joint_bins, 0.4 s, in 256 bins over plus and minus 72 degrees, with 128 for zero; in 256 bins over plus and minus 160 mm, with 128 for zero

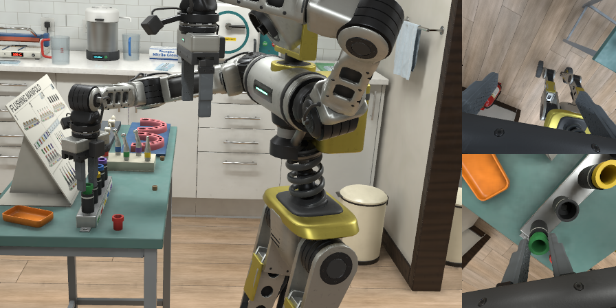R joints 73 26 -72 84 -106 99 103, 499 -116 103, 0 0 -100, -75 -66 0, 26. L joints -13 130 43 106 135 -99 40, 338 272 389, 0 0 -100, 0 -100 0, 110. Torso joints 473. Base. Camera 595 1270 626, -30 -91 -30, -95 30 5

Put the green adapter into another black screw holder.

127 128 127 128 127 126 128 1 128 128 128 128 128 128 128 255 128 128 128 128
